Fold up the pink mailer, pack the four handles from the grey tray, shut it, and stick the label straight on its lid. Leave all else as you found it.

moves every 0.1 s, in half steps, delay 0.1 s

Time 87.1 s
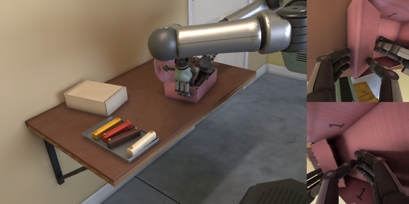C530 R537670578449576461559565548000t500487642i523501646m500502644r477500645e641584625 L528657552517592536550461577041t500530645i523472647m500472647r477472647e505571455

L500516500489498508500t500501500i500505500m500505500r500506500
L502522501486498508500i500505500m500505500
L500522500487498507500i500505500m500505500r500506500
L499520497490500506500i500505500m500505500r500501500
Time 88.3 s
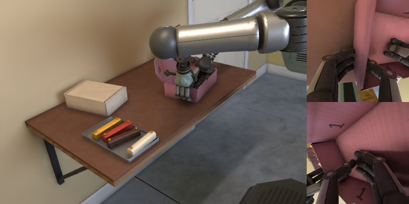C530 R537670578449576461559565548000t500487642i523501646m500502644r477500645e641584625 L527665550511595528552470580018t500522643i523486645m500486645r477486645e505573462

L498510495m500511497
Lt500476490i500510497m500509497r500510497
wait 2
R507506492
R501492487495502502500
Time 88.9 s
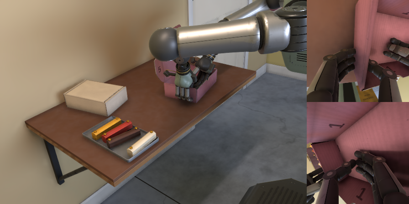C530 R538670578449576461559565548000t500487642i523501646m500502644r477500645e641584625 L526665550512595530552469580018t500523643i523487645m500487645r477487645e505573460

R482486479488504514500
R465486469483504522500t500510496i500496498m500501500r500496498
R456492459483504522500t500520490i500491495m500491496r500490495
R456498455486504517500t500525487i500488494m500486494r500488494
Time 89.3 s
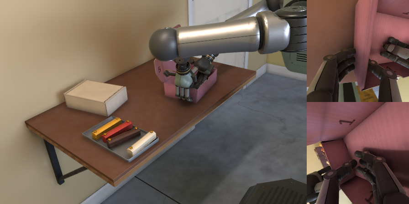C530 R533667573441567456553574541001t500491641i523500645m500510646r477500645e643588625 L526665550512595529552469580018t500523643i523487645m500487645r477487645e505573460

R464504454t500519490 L500512496
R473508458t500509495i500498499m500491496r500498499
R480508466t500501499i500504502m500493497r500504502
R487508474t500495502i500508504m500497499r500508504
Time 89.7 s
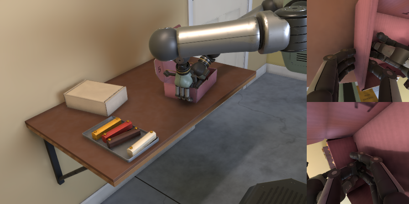C530 R526667565436562453550579537000t500501637i523491640m500510646r477491640e638593622 L526665550512595530552469580018t500523643i523487645m500487645r477487645e505573460

R491508479t500490505i500510505m500501501r500511506
R493508480499500502500t500491504i500508504m500502501 L503512499501500498500
hold
Rt500501500i500500499m500499500r500508506
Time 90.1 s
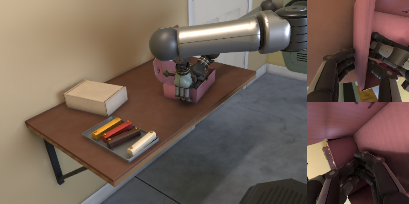C530 R524667563436561453549579536000t500492641i523501645m500509647r477492639e636594621 L526665549511595529551469580018t500522643i523486645m500486645r477487645e505573459

Rt500513494i500493497m500493497r500503504
Rt500523487i500488494m500487494r500499501
Rr500499501 L503510502
Rt500512493i500496498m500491496r500502503 L503508502
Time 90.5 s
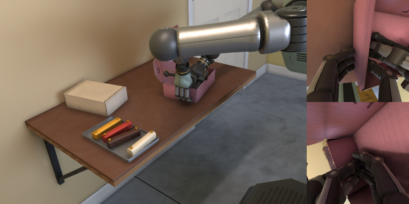C530 R524668563436561453549579536000t500498639i523494642m500508646r477491639e636594621 L526665549511595529551469580017t500521643i523486645m500486645r477487645e505573459

Rt500504497i500504502m500494497r500505504 L503504502i500511496m500511496r500511496
Rt500498500i500508504m500497499r500508505 L503502502
Rt500492503i500510505m500501501r500511507 L503500502t500482492i500512495
Rt500493503m500502501
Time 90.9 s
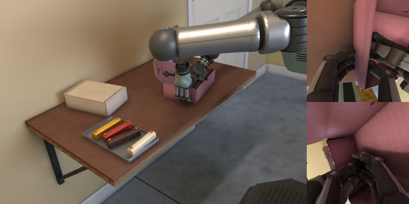C530 R523667562436561453549579536000t500497640i523496643m500509646r477491639e635594620 L526665549511595529551469580013t500517642i523486645m500487645r477487645e505573459

Rr500510506
Rt500501500i500500499m500500499r500506504
Rt500513494i500494497m500494497r500499500
Rt500522487i500489494m500489495r500494497
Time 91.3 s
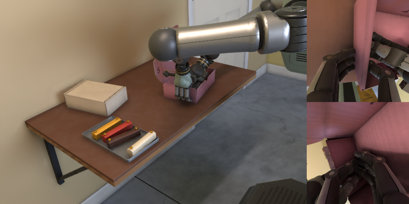C530 R523668561436561453549579536000t500492642i523501646m500508646r477497643e635595620 L526665549511595529551469580012t500516642i523487645m500487645r477488645e505573459

Rt500519489m500490496 Lm500512495r500512495
Rt500510494i500498499m500494497r500498499
Rt500502499i500505503m500497499r500503502 Lt500483493i500515495m500514495r500514495
Rt500496501i500509504m500501500r500506503 Lt500484493i500514495
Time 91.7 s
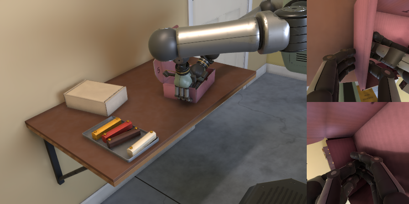C530 R523667561436561454549579537000t500498640i523492641m500508646r477494642e635595620 L526665549512595529551469580011t500516642i523487645m500487645r477488645e505573459

R505508496t500493502i500509504m500502501r500508504 Lt500489496i500510497m500511497r500511497
R504510497t500494502m500503501 L505498503t500492498i500507498m500507498r500507498
Rm500503501 L505486503503500495500t500496499i500505499m500505499r500505499
R505508498t500501500i500500501m500503501r500501500 L503470502505500491500t500499500i500503499m500503499r500503499
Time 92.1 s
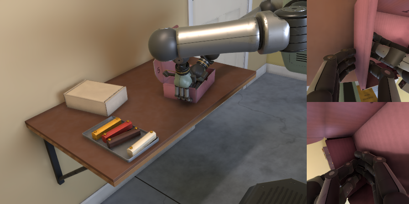C530 R523668561436561454549579537000t500491642i523502645m500507646r477501645e635595620 L526665549512595529551469580011t500517643i523487646m500488646r477488646e505573459

Rt500511495i500494498m500498499r500494498 L501448503509500489500t500501500i500503499m500502499r500502499
Rt500520487i500489494m500493496r500489494 L499430502510502487500t500503501i500502499m500501499r500501499
Rt500517489i500491495m500494497r500491495 L499430502505502491500t500504502i500501500
Rt500509494i500498498m500498498r500495497 L498442503499500497500t500502502i500496501m500495501r500493501
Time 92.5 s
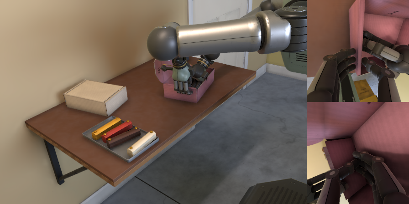C530 R523668562436561454549579537000t500494641i523497644m500506645r477500645e636595620 L526656549519593533549462579013t500518643i523486646m500487646r477489645e504570454

Rt500501499i500505503m500501500r500499500 L500462504497500501500m500494501r500492501
Rt500495502i500508505m500505502r500504503 Lm500495501r500494501
Rt500494502i500508504m500506502r500505503 Lt500499500i500498500
hold
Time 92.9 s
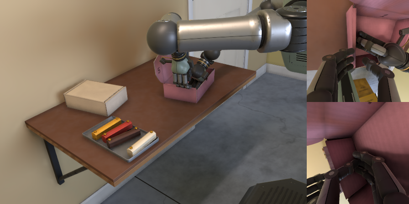C530 R523668561436561453549579536000t500492641i523499645m500506646r477498644e635595620 L526648550519593532549463579020t500520645i523483647m500483646r477482646e504566454

hold
Rt500506498i500497499m500502501r500499500
Rt500516491i500491495m500497498r500493496
Rt500522487i500487494m500493496r500488494
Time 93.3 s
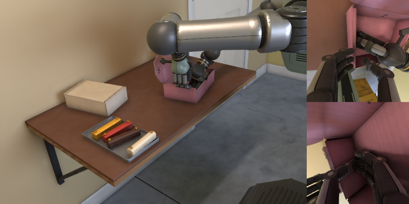C530 R523668561436561454549579536000t500491641i523501645m500505645r477501645e635595620 L526648550519593532549463579020t500519645i523482647m500482646r477482646e504566454

Rt500515490i500493496m500496497r500492496 L500500500
Rt500507495i500500501m500499499r500498499
Rt500500499i500506504m500502501r500503502
Rt500493503i500509505m500506503r500507504 L501498498
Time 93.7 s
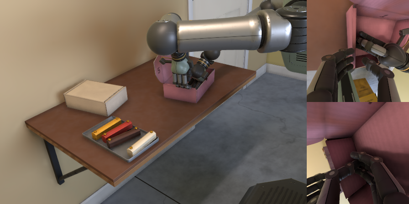C530 R523668561436561453549579536000t500496638i523493642m500506645r477494642e635595620 L525648550519593532549463579020t500519645i523482647m500482646r477482646e504567454

R504508500t500492503i500508503m500507503r500508504
Lt500499500i500501500m500501500
Rt500499500i500502500m500506501r500502500 L502500501t500496500i500505500m500504500r500504500
Rt500511495i500495497m500500499r500495497 L501500503497500501500t500495500m500505500
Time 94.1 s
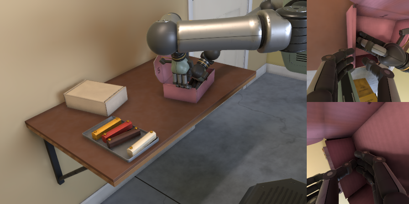C530 R523668561436561454549579536000t500488641i523501645m500506646r477501646e635595620 L525648550519593532549463579019t500519645i523483647m500483646r477482646e504566454

Rt500522489i500489495m500494496r500490495 L503502504t500495500i500505500m500505500r500504500
Rt500523487i500489494m500493496r500489494 L503502506497500501500t500495500i500505500m500505500r500504500
Rt500515492i500495498m500496498r500493497 L504502505496500503500t500495500i500505500m500505500r500504500
Rt500507496i500502501m500499499r500498499 L503504504t500495500i500505500m500505500r500504500
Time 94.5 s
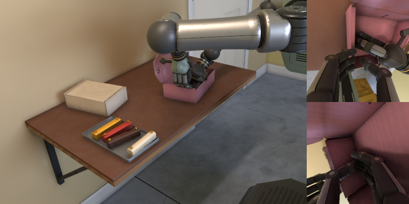C530 R523668561436561454549579536000t500496639i523492641m500506645r477496642e635595620 L526649551519593530549465580008t500514645i523488647m500488647r477487646e504566457

Rt500500499i500507504m500502501r500503502 L502508501t500495500i500506500m500505500r500504500
Rt500494502i500509504m500505502r500507503 L502512501t500495500i500505500m500505500r500504500e501502507
R502506497t500493503i500508504m500506503r500508504 L502514501t500495500m500504500r500504500e501502507
R501502494 L501520498r500504501
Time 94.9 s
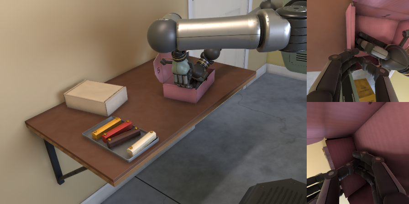C530 R523668561436561454549579536000t500492640i523498644m500506646r477498643e635595620 L526650551518594529549465580000t500509645i523495647m500494647r477493646e505566458

R499502490t500499501i500502501m500505502r500502502 L501520498t500498499m500501500r500498501
R496504486t500511495i500495497m500497498r500496498 L503522499t500495498i500501500m500501500r500498501
R496504486t500521489i500489495m500491495r500491496 L503524499m500501500r500498500
R496504486t500523488i500489494m500489494r500489495 L501524498i500501500
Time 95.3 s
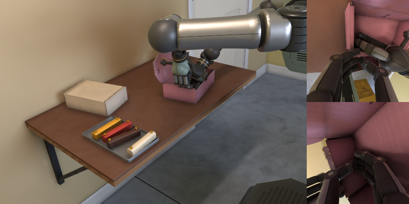C530 R523668560436561454549579537000t500493640i523499644m500507646r477499644e635595620 L526651552518594530549465580000t500510646i523497646m500497645r477497645e505567459

Rt500514492i500495497m500493496r500494497 L501524494m500499501
Rt500505497i500502501m500495498r500501500 L502526492t500495498
Rt500498501i500507504m500498500r500506504 L502530492
R503506502t500492504i500509505m500501501r500509505 L502534492t500495497m500498500
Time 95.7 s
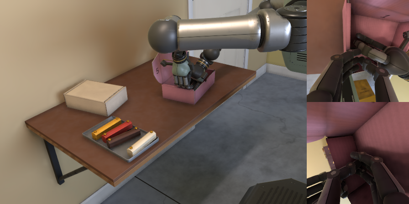C530 R522667559436561454549579536000t500499638i523493641m500509646r477493641e634595619 L526652552517594530549466580000t500510646i523499646m500498646r477498644e505567459

R504504505t500493503 L501536494t500495497m500497500r500496502
R505504507t500496501r500504501 L501538494t500495497
Lt500495497m500495501
Rt500506497i500497498m500499499r500497498 Lt500495498i500497501
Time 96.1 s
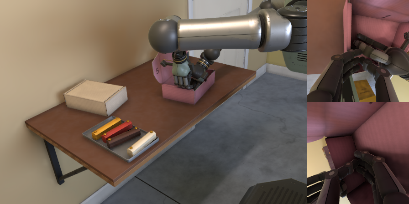C530 R523668560436561453549579536000t500493641i523501645m500508647r477501645e634595620 L526653552517594529549466580000t500512646i523501645m500499644r477499643e505567460

R501502503t500515491i500492496m500493496r500491496 Lt500496498m500494502
Rt500519488i500489494m500491495r500489495
Rt500513492i500494497m500493496r500494497 Lm500493502
Rt500504497i500501500m500496498r500501500 Lt500496498
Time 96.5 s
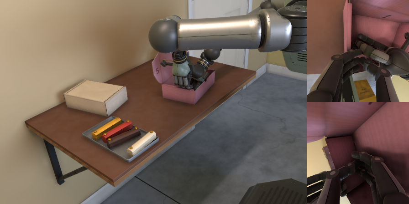C530 R523667560436561453549579536000t500499638i523493641m500508646r477493641e634595620 L526653552517594529549466580000t500513645i523501644m500499644r477500643e505567460

Rt500499500i500506503m500498499r500506503
R501502503t500496501i500508503m500501500r500508503 L501524494t500500499i500494502m500489503r500492503
R503498504t500489503i500513504m500506502r500513504 L501508494t500507499i500487502m500482503r500487503
R503492504t500484504i500516503m500511502r500516503 L501492494t500513500i500481502m500480503r500483503
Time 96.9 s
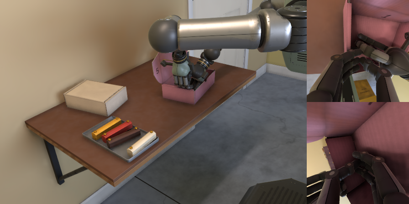C530 R523668560436561453549579536000t500495639i523498643m500508646r477498644e634595620 L526653552517594529549466580000t500513645i523500645m500498644r477498644e505567460

R503490502t500484504i500514503m500512503r500514503 L500478491m500481503r500483503
R503490499t500490503 L497476485506500497500t500507500i500485501m500483502r500487501
Rt500496502m500506501 L493482480510500494500t500502500i500492500m500489501r500495500
Rr500502500 L489490475511500492500i500497500m500497501
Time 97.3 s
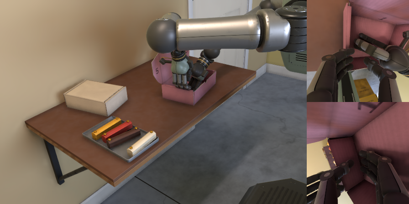C530 R523666561436561453549579536018t500481643i523513647m500516648r477513647e635594621 L525649550519593531549464579028t500524645i523481646m500479646r477481647e504566457

Rt500501501m500501499 L486494476513498493500t500499500i500501500m500501500
Rt500502501m500499499 L492496486509498496500t500498500m500504500r500501500
Rm500498499 L499498493504500497500
Rt500502501m500498499 L503498499t500498500
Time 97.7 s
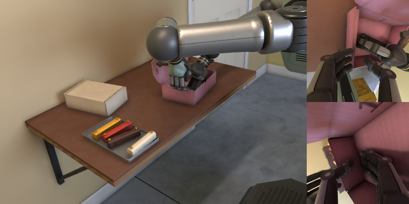C530 R523666560436561454549579537018t500481644i523513647m500516647r477514647e635594621 L523647546522590538547456577027t500523645i523481646m500478647r477481646e504568447

Rm500498499
Lm500501500
Rt500501500m500499500
Rt500501500 Lt500499500m500501500
R501498498t500502500 Lm500501500
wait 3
Rt500502500i500497500m500498500r500497500 L500514500
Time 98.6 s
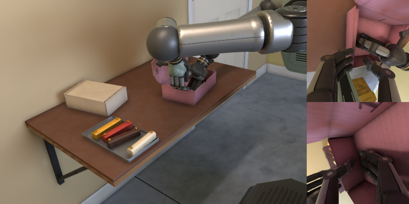C530 R523666560436561454549579536012t500484645i523513647m500514646r477514647e635594620 L523647546523590538547456577023t500521645i523481646m500481647r477481646e504568446

Rt500504500i500495500m500496500r500495500 L499528502
Ri500495500m500496500 L501532503
R500500500t500504500i500494500m500496500r500495500 L501530503
R499502497t500504500i500494500m500495500r500495500 L503526504
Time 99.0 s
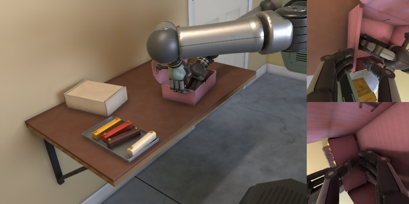C530 R523666560436561454549579536007t500487645i523510647m500511646r477511647e635594620 L522652547523590537547456577023t500521645i523481646m500481647r477481646e504570447

R497502496t500504501r500495500 L503520504
R497502496t500504500m500495500 L506514506
R496502495t500504500r500497499 L505508507
R497502494t500506497i500496498m500496498r500495498 L504502505
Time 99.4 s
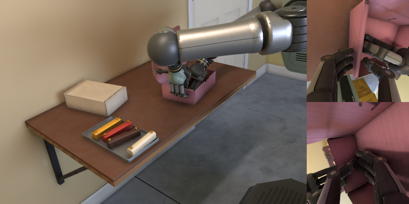C530 R522667560436561454549579536000t500491645i523504647m500507647r477506647e635594620 L522657548523590537547456577023t500521645i523481646m500481647r477481646e504572449

R496502491t500515492i500492496m500491496r500490496 L503500502
R497500489t500510495i500495497m500494497r500493497
R495498488t500503499i500501500m500497499r500497499
R493498487t500500501i500504502m500497499r500499500 Lm500501500
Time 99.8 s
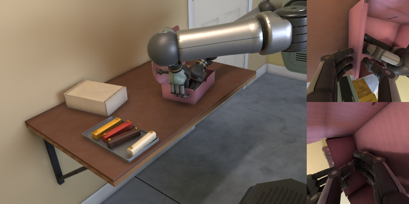C530 R522668559436561454549579537000t500495643i523499644m500508647r477504646e633595619 L523657548523590537547456577023t500521645i523481646m500480647r477480646e504573449

R493498487t500499500 Lr500501501
R495498488t500500499m500497499
Rt500501499 Li500502500
Lm500502500r500502500
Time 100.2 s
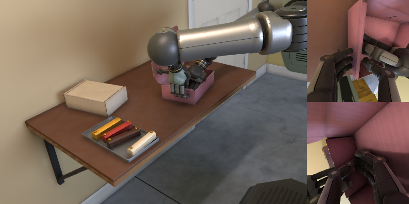C530 R521667558436562454549579537000t500493644i523502646m500508647r477504646e632595619 L522657548522590537547457577024t500521645i523480647m500480647r477480647e504573449

R499500493500500500500m500497499
Lm500503499r500503499
Li500503500
hold
R496498491m500497499 L504500505r500503499
R495496488 L504502505m500503500
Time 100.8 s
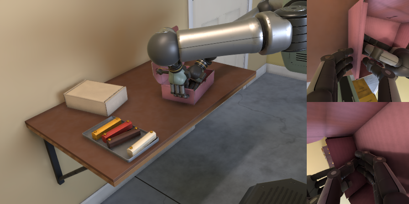C530 R521668558437562454550579537000t500493644i523502646m500507647r477504646e632595619 L522658548522590537546457577023t500521645i523480647m500480646r477480647e504573449

R495494488i500498500 L506502506
R495494488 L506502506
L506502506
R498496492
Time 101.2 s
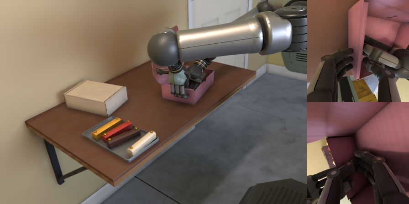C530 R520667557437562454550578537000t500493644i523501646m500507647r477506647e631595618 L523658548522590537546457577022t500521645i523481647m500481647r477481647e504573450

Li500503500
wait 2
R501500494 L503498502
R502502497 L501496498i500503499
R501504498 L501488498500500500500
R503504499 L501476498497500501500i500502499
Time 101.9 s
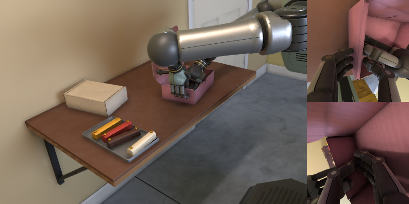C530 R520667557437562453549579537000t500493644i523500646m500507647r477505647e631595618 L522658548522590537546457577022t500521645i523482647m500482647r477482646e504573449

L501464498495502504500
Rt500502499 L503458499493502505500m500501499r500501500
L503462499494500503500r500499500e500472516
L503474499496500503500m500499499e500476512
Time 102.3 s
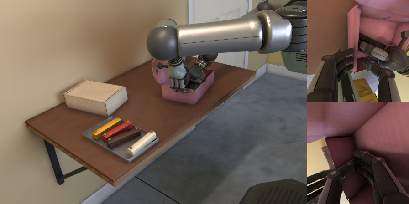C530 R520668557436562453549579537000t500492644i523500646m500507647r477504646e631595618 L522652547521592534548460578021t500521645i523482646m500482647r477483646e504569451

L501486498i500499500m500498500
Li500498500
Lm500499501
hold
Lt500499500i500501500m500501500r500501500
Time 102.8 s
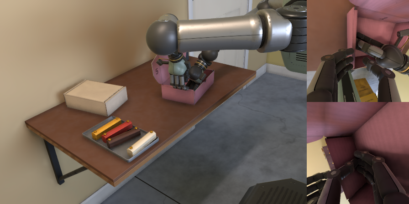C530 R520668557436562454549579537000t500492644i523500646m500506647r477503646e631595618 L522648547520593532548462579022t500521645i523482646m500481646r477481646e504565452

L502500501497500501500t500496500i500504500m500504500r500505500
Lm500505500
L503500502496500503500t500496500i500504500m500505500r500505500
L503502502t500496500i500504500m500505500r500505500
L503502502t500496500i500504500m500505500r500505500
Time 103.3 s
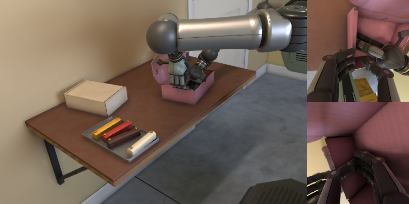C530 R520668557436562454549579537000t500492644i523500646m500506647r477503646e631595618 L522648548519593531548463580016t500518645i523484646m500484647r477485646e504565453

Rt500502499i500502500 L502504501499500502500t500496500i500504500m500505500r500505500
L502508501t500496500i500504500m500505500r500505500
Ri500500501m500499499 L502512501t500496500i500504500m500505500r500505500
Ri500501500 L503516499t500496500i500504500m500505500r500505500
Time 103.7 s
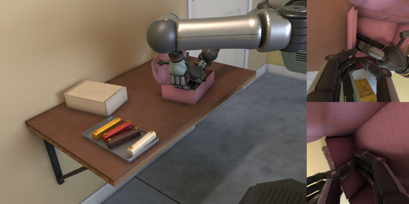C530 R520668557436562454549579537000t500492644i523501646m500506647r477503646e631595618 L522650548518594530549465580005t500513645i523489646m500490647r477491647e504565455

Ri500499500 L503518499t500496500i500503501
L503522499498500499500t500496501i500502502m500501501
L503526499t500495500i500500502
L504532497t500497499i500496502m500498501r500498501
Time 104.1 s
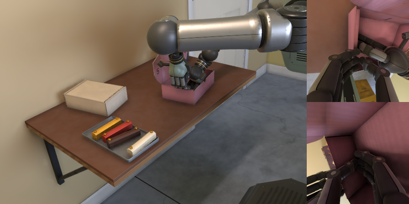C530 R521668557436562454549579537000t500492644i523501646m500507647r477504646e631595618 L522651548518594530549465580000t500512646i523498645m500498645r477499645e504566455

L502534497t500494497i500497501m500499501r500498501
L502536497m500497502
L504536497
L504536497t500494497
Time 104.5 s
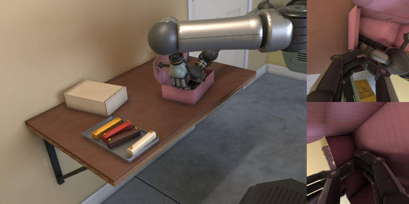C530 R521668557436562454549579537000t500492644i523501646m500507647r477504646e631595618 L522652548518594530549465580000t500513646i523501643m500501643r477502643e504567455

R498500499 Lm500495503
Lm500494504
Lt500494498m500493504
Lm500493504
Lt500495498
R499498502m500497500 L504530497m500492504
R509484512 L504508497
R520468525m500497499 L504482497t500496498
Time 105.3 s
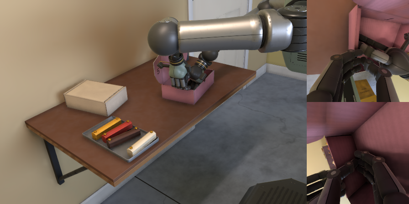C530 R521667557437562453549579537000t500492644i523501646m500507647r477503646e631595618 L522652548518594530549465580000t500514645i523502642m500501642r477503643e504567455

R529458534504496497500i500501500 L500454491
R536456534507492492500 L495434484500496500500t500497499
R541456537512488486500 L487448474497484498500t500488494i500504498m500505498r500504498
R545458543517484482500i500501500e500428516 L483474470493474496500t500479489i500509496m500511495r500510495
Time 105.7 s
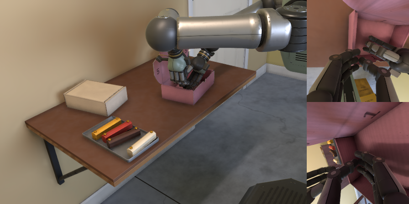C530 R527659565441566453551575541000t500492644i523502646m500507647r477503646e637589623 L521643546517594529546466582000t500511644i523497645m500494646r477498646e504563453

R544460548521482479500 L479494468491468492500t500475485i500512494m500514493r500512493
R545460550523480476500 L478500469491466492500t500484491i500506497m500511495r500506497
R547464551523480476500 L479500468491464492500t500493496i500499501m500509497r500499501
R548472554522480478500 L481500469490464494500t500501500i500493504m500506498r500493504
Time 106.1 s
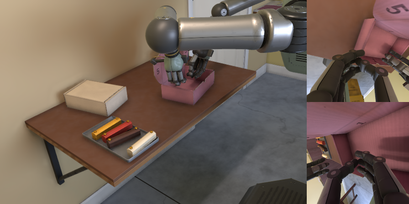C530 R537651575458580458555560559000t500492644i523502646m500507647r477503646e638573626 L516642539516595527523470592000t500502641i523507641m500491646r477508640e504562448

R552484559521480479500 L481500469490464494500t500507503i500490505m500503500r500491505
R553494564521480482500 L480500470491464492500
R555504565520482484500 L481500469491464492500t500504501m500502500r500495502e502496485
R553508562517484486500 L483500470491466495500t500498499i500500499m500504499r500499500
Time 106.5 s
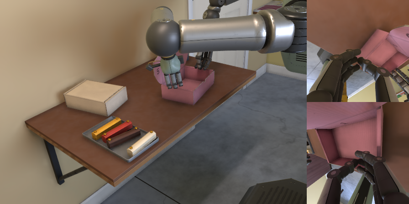C530 R548648589475591466552542574000t500492644i523502646m500507647r477503646e637562626 L512642533514596524495476597000t500508643i523498646m500492647r477499645e505563443

R535506540511490492500 L489498482495480497500t500487493i500507497m500509496r500506497
Lt500478486i500512494m500514493r500512494
R502500501501498498500 Lt500481488i500509495m500512493r500510495
L501500498500500500500t500490494i500502499m500509495r500502499
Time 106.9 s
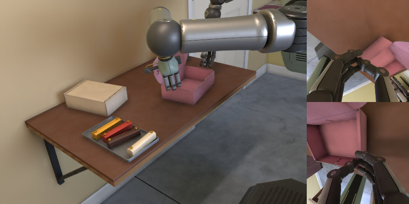C530 R554649596481594471549535580000t500492644i523502646m500507647r477503646e639559626 L509642530513596523483479596000t500503640i523505642m500492647r477506642e505562440

Lt500499499i500495503m500507497r500495503
R501498498 Lt500506502i500491505m500504499r500491505
Lt500509503i500491504m500502500r500491504
L504498500
